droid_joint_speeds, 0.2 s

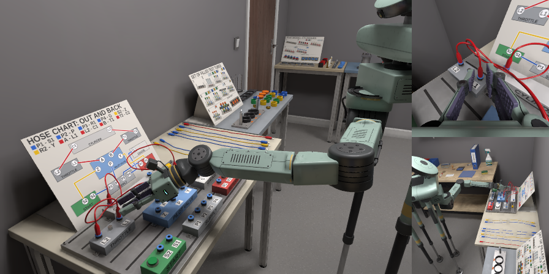R joints -64 93 97 90 -36 -41 111, 968 226 88, 87 19 -45, 21 -98 0, 24. Torso joints 607. Base. Camera 743 890 579, 0 -92 -40, -100 1 -3

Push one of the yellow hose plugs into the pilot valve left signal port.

[-0.26, 0.39, -0.18, 0.41, -0.47, -0.16, 0.12, 0.80, 0.001, 0.000, 0.000, 0.00]
